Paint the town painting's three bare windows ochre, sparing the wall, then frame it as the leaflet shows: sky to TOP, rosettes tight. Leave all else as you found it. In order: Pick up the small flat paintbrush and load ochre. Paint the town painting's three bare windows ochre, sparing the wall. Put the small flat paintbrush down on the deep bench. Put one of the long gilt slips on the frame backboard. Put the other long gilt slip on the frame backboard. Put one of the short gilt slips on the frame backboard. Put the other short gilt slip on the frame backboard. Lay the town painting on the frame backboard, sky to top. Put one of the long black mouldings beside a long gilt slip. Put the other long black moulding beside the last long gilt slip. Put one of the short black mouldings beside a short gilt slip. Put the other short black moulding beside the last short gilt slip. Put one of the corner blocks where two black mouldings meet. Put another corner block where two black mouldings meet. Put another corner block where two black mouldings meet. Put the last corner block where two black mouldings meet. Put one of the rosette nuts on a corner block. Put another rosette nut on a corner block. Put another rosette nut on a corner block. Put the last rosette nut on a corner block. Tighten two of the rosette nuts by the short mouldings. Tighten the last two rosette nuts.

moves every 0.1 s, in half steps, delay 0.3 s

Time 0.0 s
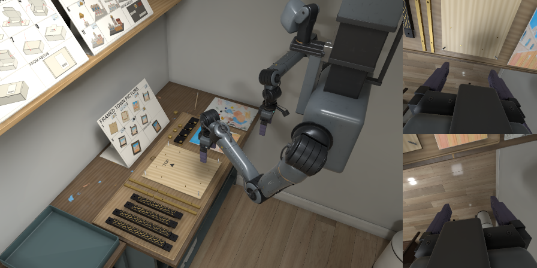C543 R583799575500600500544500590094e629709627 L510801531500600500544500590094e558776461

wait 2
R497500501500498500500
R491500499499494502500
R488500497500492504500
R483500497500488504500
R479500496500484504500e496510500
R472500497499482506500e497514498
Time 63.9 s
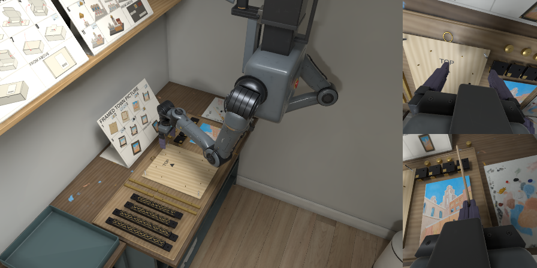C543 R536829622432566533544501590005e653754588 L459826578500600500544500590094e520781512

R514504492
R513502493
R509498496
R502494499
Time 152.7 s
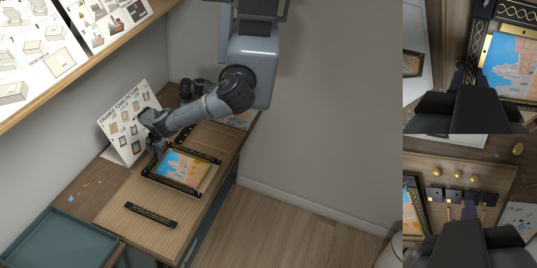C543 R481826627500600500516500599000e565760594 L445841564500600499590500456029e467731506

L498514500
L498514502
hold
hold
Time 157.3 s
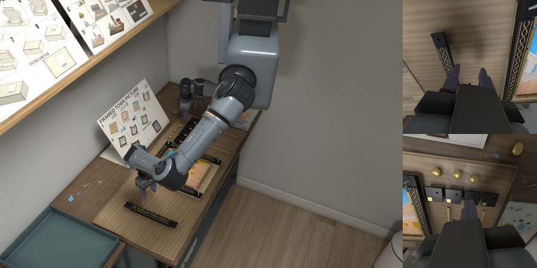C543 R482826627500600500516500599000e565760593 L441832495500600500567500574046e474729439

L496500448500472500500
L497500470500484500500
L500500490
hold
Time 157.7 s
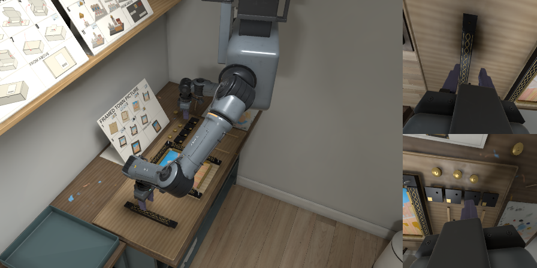C543 R481826627500600500516500599000e565760594 L440833480500600500544500590046e479725429

L500500502500500500500
L500504500
L508518496
L516532495500502500500
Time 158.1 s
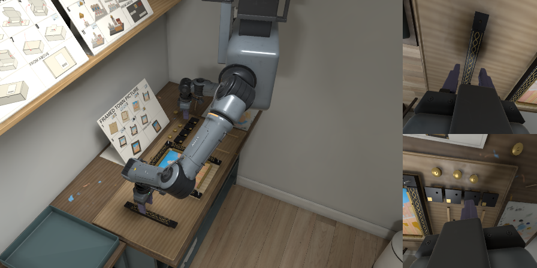C543 R481826627500600500516500599000e565760594 L440833479500600500542500591046e480725428

L518538495500504500500
L514538495
L508532494500502500500
L504524498
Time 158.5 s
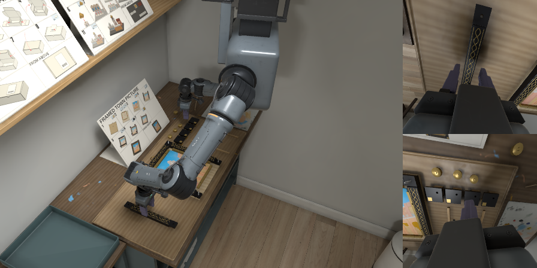C543 R482826627500600500516500599000e565760594 L442838478500600500543500590046e481727428

L500512500
L500504500
hold
L500500500500500500460
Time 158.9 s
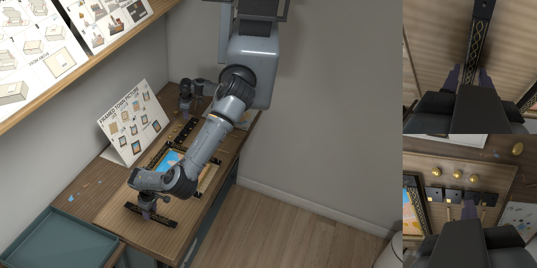C543 R481826627500600500516500599000e565760594 L444844477500600500544500590046e482730430

L500500500500500500460
L500500500500500500460
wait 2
L500500500500500500465
hold
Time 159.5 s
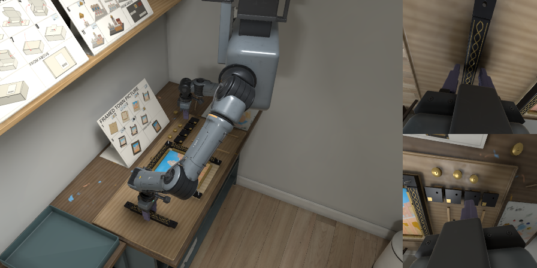C543 R481826627500600500516500599000e565760594 L444844477500600500544500590042e482730430

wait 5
L500470500
L502442502
L506430504500502500500
L516436513500508500500
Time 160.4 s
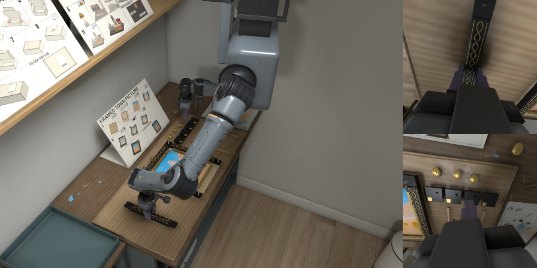C543 R481826627500600500516500599000e565760594 L444843477500600500544500590029e482730430

L529458523500520500500
L541480534500530498500
L551494538500534498500
L552498542500534500500
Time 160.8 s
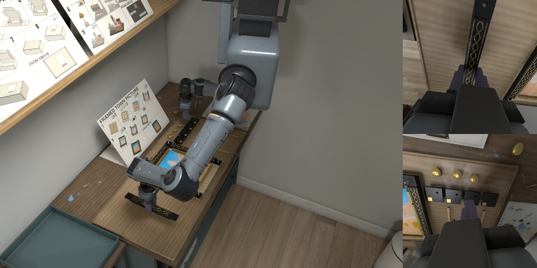C543 R481826627500600500516500599000e565760594 L447829479499600500548500588029e482724424

L554500542500536500500e494508512
L556500544500536500500
L554500544500536500500
L554500542500536498500
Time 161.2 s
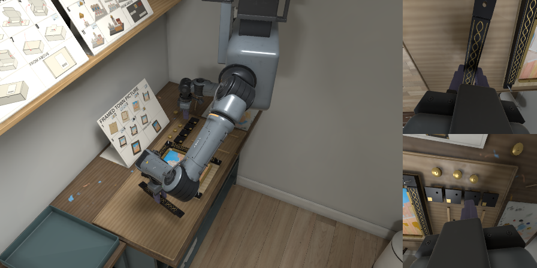C543 R482826627500600500516500599000e565760594 L459828489500600500572500569029e482725426

L554500544500536498500
L554500544500536500500
L556500542500536500500
L556500542500536500500
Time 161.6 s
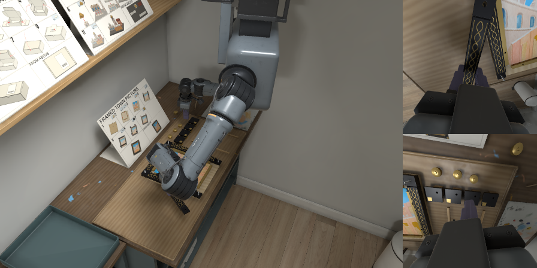C543 R482826627500600500516500599000e565760594 L470828498500600500587500550029e481728429

L554500542500536500500
L554500544500536500500
L554500544500534500500
L554500542500536500500
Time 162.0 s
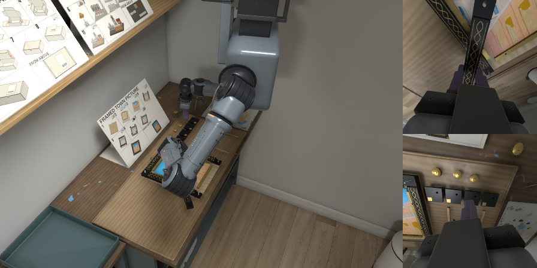C543 R481826627500600500516500599000e565760594 L482828508500600500597500524029e481733435

L554500542500536500500e492520550
L554500544500536500500
L552500544500536500500
L554500542500536500500
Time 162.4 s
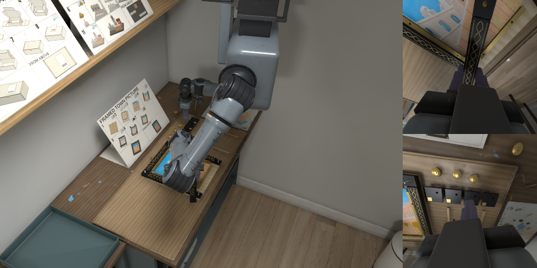C543 R482826627500600500516500599000e565760594 L496828518500600500600500492029e480740447

L552500540500534500500
L549506538500532500500
L531524525500520500500
L516538511500508498500
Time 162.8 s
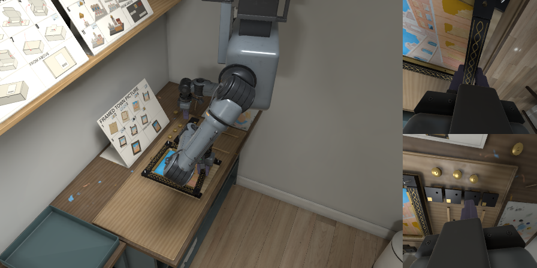C543 R482826627500600500516500599000e565760594 L507828528500600500594500465029e480745459

L504526500
L500508500500500500500
hold
hold
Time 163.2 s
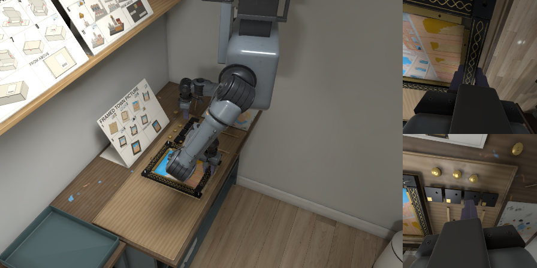C543 R482826627500600500516500599000e565760594 L512833532500600500590500456029e481747464

L500502498
L500506496500502500500
L500510498
L498510500
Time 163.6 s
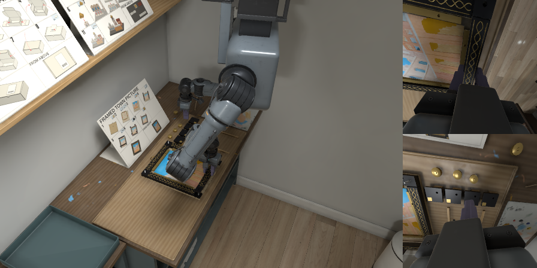C543 R481826627500600500516500599000e565760594 L512834532500600500590500456029e481747463

L500508500
L500508500
hold
hold
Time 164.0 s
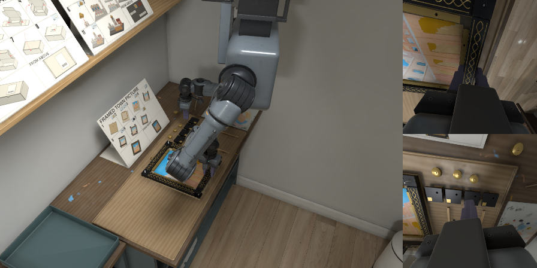C543 R481826627500600500516500599000e565760594 L512836531500600500590500456029e481747463

L500500500
hold
L500502500
L500510500
L500518500
L500520498
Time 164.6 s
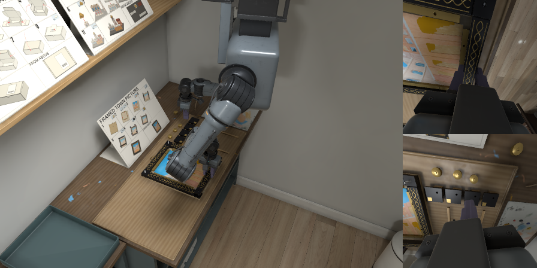C543 R481826627500600500516500599000e565760594 L512837531500600500590500456029e481747463

L502518498
L500512500
L500508500502500500500
hold
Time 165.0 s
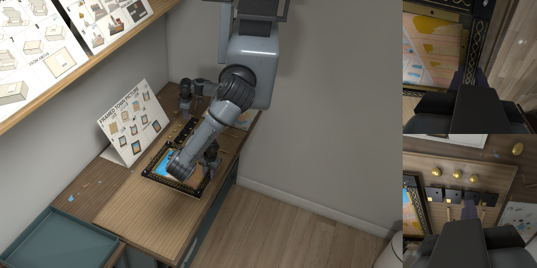C543 R481826627500600500516500599000e565760594 L512841531500600500590500456029e481747464

hold
L502496498
L502488498
L500498500
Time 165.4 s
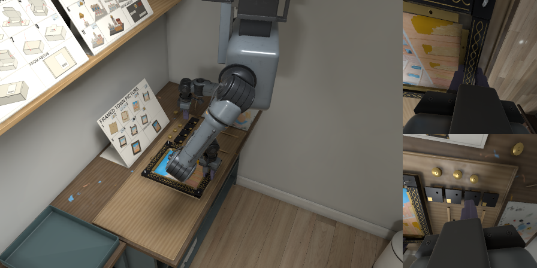C543 R481826626500600500516500599000e565760594 L512841531500600500590500456029e481747464

L500514500
L500514500
hold
hold
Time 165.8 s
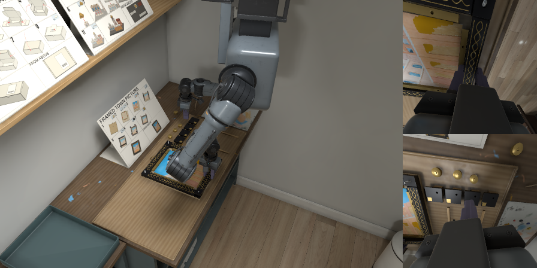C543 R481826627500600500516500599000e565760594 L512840531500600500590500456029e481747463

L500496498
L500486498
L500496498e494498502
L500514498e494498506
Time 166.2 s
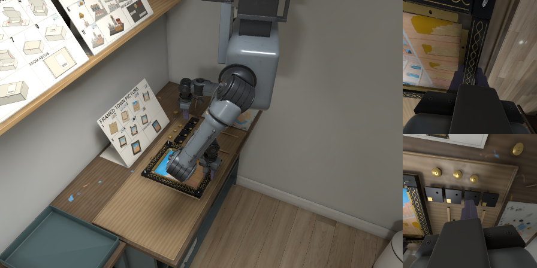C543 R481826627500600500516500599000e565760594 L512841531500600500590500456029e481747463

L500516498
hold
hold
hold
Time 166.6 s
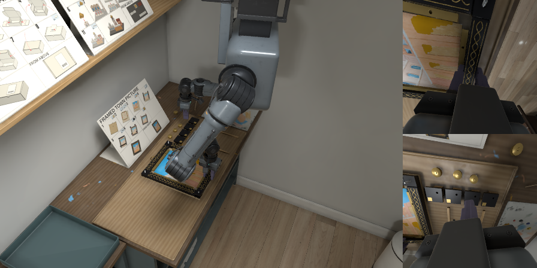C543 R481826627500600500516500599000e565760594 L512841531500600501590501456029e481747463

L500494500
L502486500
L502498502
L502516500
L500514500
hold
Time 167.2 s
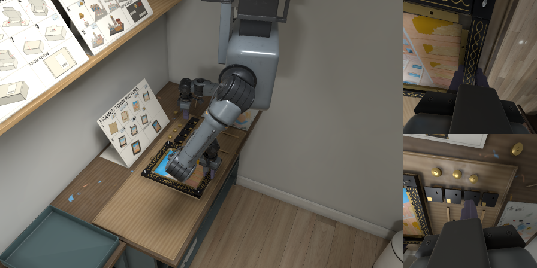C543 R481826627500600500516500599000e565760594 L512839531500600500590501456029e481747463

hold
hold
L500502498498500500513
hold
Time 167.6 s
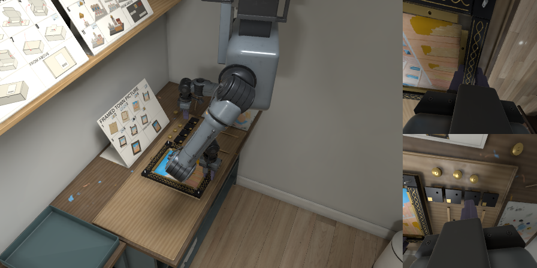C543 R481826627500600500516500599000e565760594 L512842532500600501590500456029e481747463

hold
hold
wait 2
L500500502
hold
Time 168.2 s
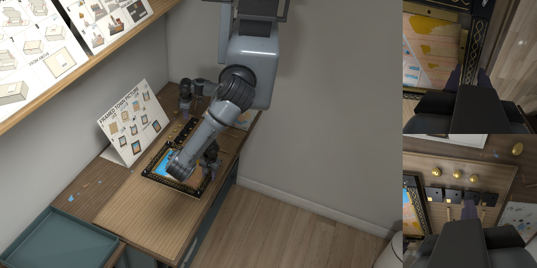C543 R481826627500600500516500599000e565760594 L512842531500600501590500456042e481747463

hold
hold
hold
L502500500
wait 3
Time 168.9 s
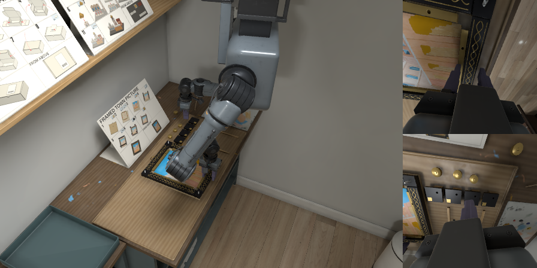C543 R481826627500600500516500599000e565760594 L512842531500600500590500456042e481747464

R500500500500460500500 L500472500
R500500500500420500500 L496446498500498500500
R500500500500404500500 L478446487500490500500
R500500500500400500500 L459460472500480500500
R498500500500404500500 L442478460498472500500
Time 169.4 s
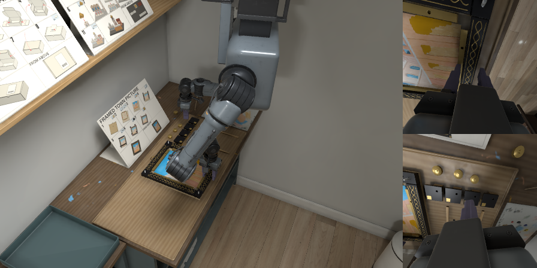C543 R482826627500600500503500600000e564760594 L512839531500600500590500456042e481747463

R500502500500412498540 L430492451498466500500e484468445
R510514500500436498540 L426496449500464500500
R518528497498462500540 L426496449500464502500
R522534497498474500540 L430496449500466500500
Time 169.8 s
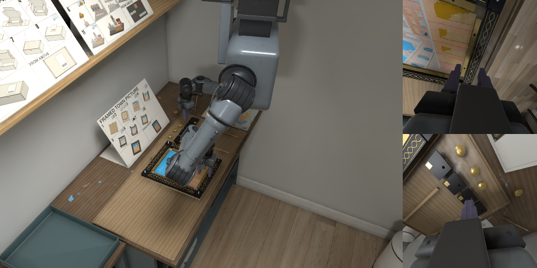C543 R481826627500600500434499575000e562760594 L504830526500600500595500468042e481744455

R520530499500478500540 L434496453500468500500
R510516498500486500540 L455498472500480500500
R504506500500496500540 L486500491
R500500502500500500530
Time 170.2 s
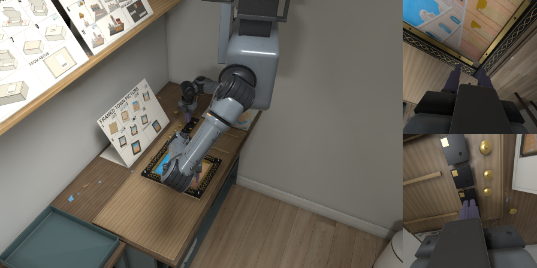C543 R485832626500600500410500544018e565760602 L487829513500600500600500499042e479735440

R500500500
hold
hold
L500500500
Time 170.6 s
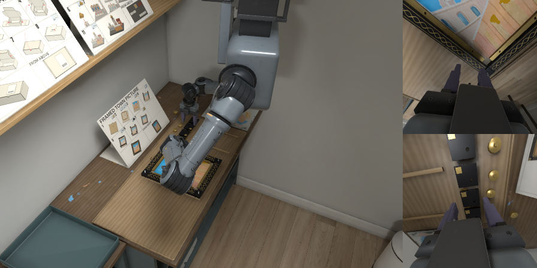C543 R486833627500600500409500540068e566760603 L483829511500600500600500504042e479735439

hold
hold
R500516502500502502500
R500532502500504502500
R502534504500504500500
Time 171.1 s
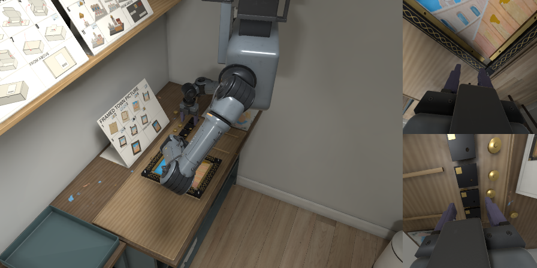C543 R486833626500600500409500541069e566760603 L483829511500600500600500504042e479735439

R498530502500504500500
R498526500
R500520500
R500512500
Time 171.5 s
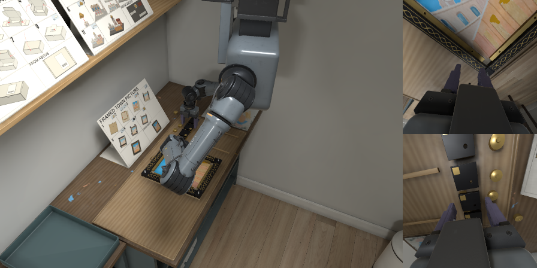C543 R486839627500600500410500543069e567759608 L483829511500600500600500504042e479735439

hold
hold
R502498500500500500460
R502500500500500500460
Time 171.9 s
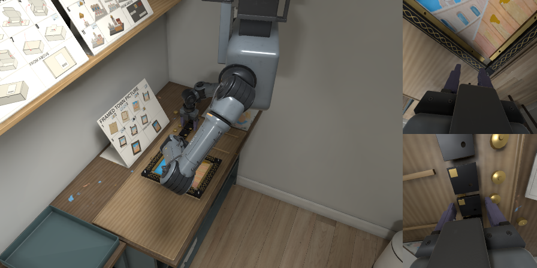C543 R486843627500600500410500544069e566759612 L483829511500600500600500504042e479735439

R500500500500500500460
hold
R500500500500500500460
R500500500500500500490
R500500500500500500490
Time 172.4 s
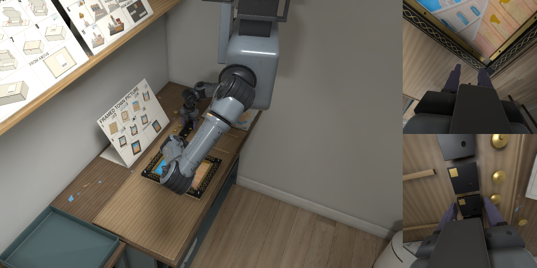C543 R486843627500600500410500544057e567759612 L483829511500600500600500504042e479735439

R500500500500500500490
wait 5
R500472500 L469498479500484500500
R498442498 L436496455500468500500
R491432486498496500500 L422496445500464500500
R485434475500490500500 L426496449500464500500
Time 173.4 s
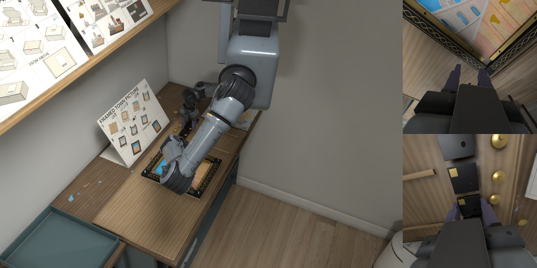C543 R486841627500600500410500544050e567759610 L481829509500600500600500509042e479734438

R477456463500480498500 L428496451500464500500
R470482447500470498500 L428496449500464500500
R460494434500466500500 L426496449500464502500e495474480
R459498432500464500500 L426496449500464502500
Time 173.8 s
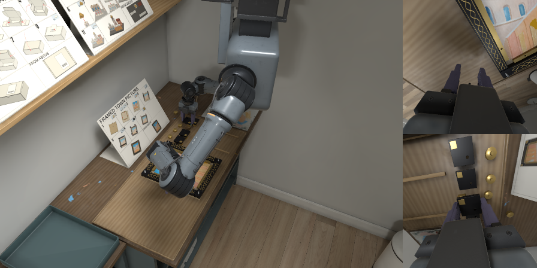C543 R484828623499600500408499539050e565760599 L466828499500600500594500533042e479729432

R459500430500464500500 L426496449500464500500
R457500428500464500500 L428496449500464500500
R459500430498464500500 L426494449500464500500
R459500430498464500500 L426494449500466500500
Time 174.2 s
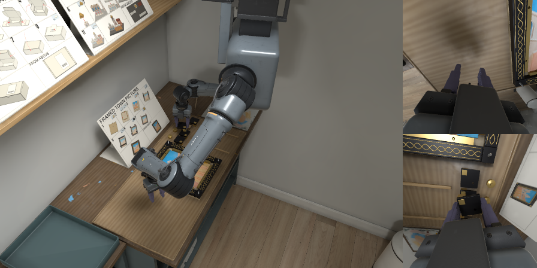C543 R475827609500600500401500513050e560761600 L450827487500600500581500558042e479724428

R459500428500464500500 L428496449500466500500
R459500430500464500500 L430498451500466500500
R459500430498464500500 L438496458500470502500
R457500428498464500500 L451496468500476502500
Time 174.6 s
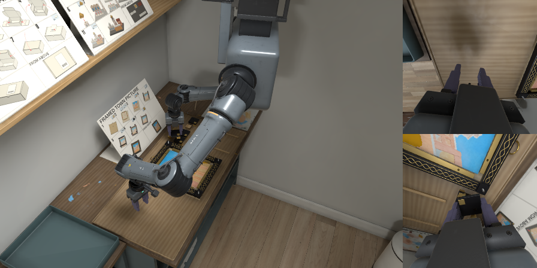C543 R466827593500600500401500485050e550762603 L433826475500600500563500578042e477721427

R459500428498464500500 L473498481500486500500
R459498430500466502500
R459498430500464502500
R459500430498464500500
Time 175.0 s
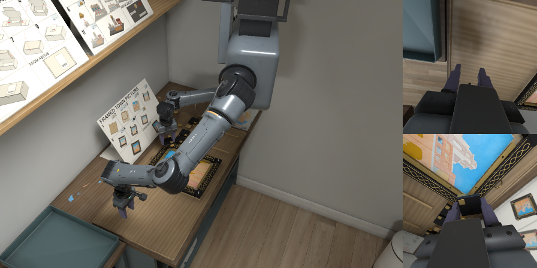C543 R457827577501600500409501458050e537762603 L421826467500600500545500589042e474721429

R459500430498464500500
R459498428500464500500
R459498430500464500500
R459500430498464500500
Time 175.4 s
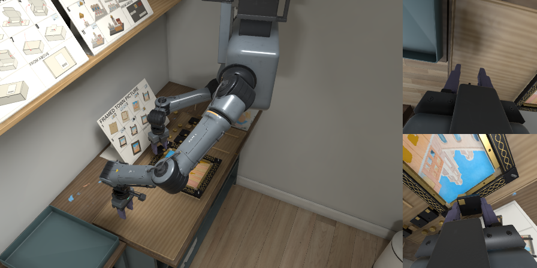C543 R448827561500600500425500434050e522759601 L421826467500600500544500590042e474721429

R460502434498466500500
R466508443500468500500
R477526461500480502500
R491542484
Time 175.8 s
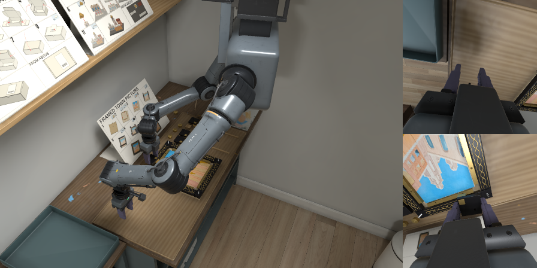C543 R439827545501600500446500416050e506752595 L421826467500600500544500590042e474721429

R500532498
hold
hold
hold
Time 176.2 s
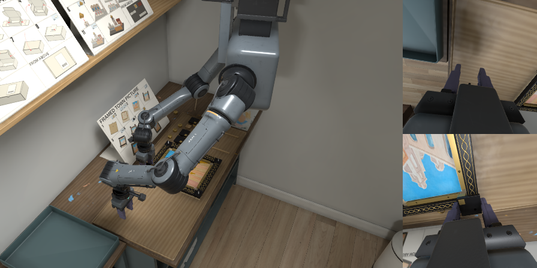C543 R435834538500600500456500410050e496744589 L421826467500600500544500590042e474721429

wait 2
R498504500
R498510502
R500514500
R500514500
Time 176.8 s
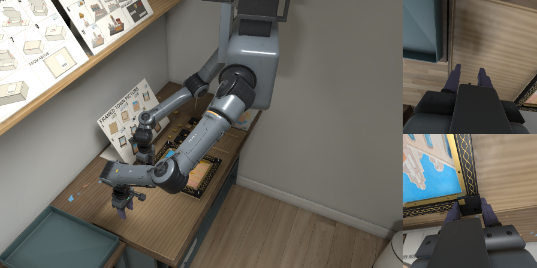C543 R435834538500600500456500410050e496744589 L421826467500600500544500590042e474721429

R500514500
R500520500
R500524502
R500514500
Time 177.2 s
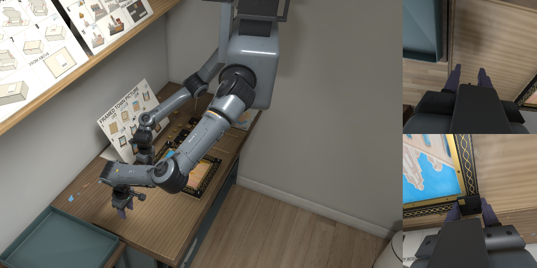C543 R435836539500600500456500410050e495744588 L421826467500600500544500590042e474721429

R500506500
hold
hold
R500502500500500500513
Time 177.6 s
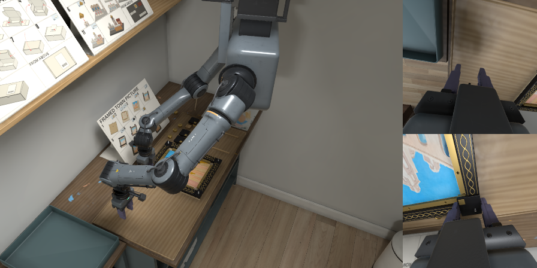C543 R435840539500600500456500410050e494743586 L421826467500600500544500590042e474721429

hold
hold
hold
hold
hold
